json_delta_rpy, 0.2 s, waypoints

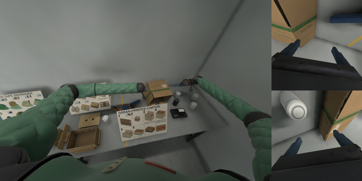R 924 -406 942, 29 64 -71, -52 73 45, 108. L 790 1 963, 57 -7 -82, -16 97 -19, 108. Base. Camera 145 2 1674, 67 6 -74, 9 -100 0

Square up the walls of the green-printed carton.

{"right": {"position": {"x": 6.1, "y": 13.6, "z": -39.4}, "rotation": {"roll": -1.4, "pitch": -0.2, "yaw": 1.7}}, "left": {"position": {"x": 11.4, "y": -1.9, "z": -41.6}, "rotation": {"roll": -0.9, "pitch": 0.8, "yaw": 2.1}}, "base": {"forward": 0.0, "left": -0.1, "turn_left": -0.1}}
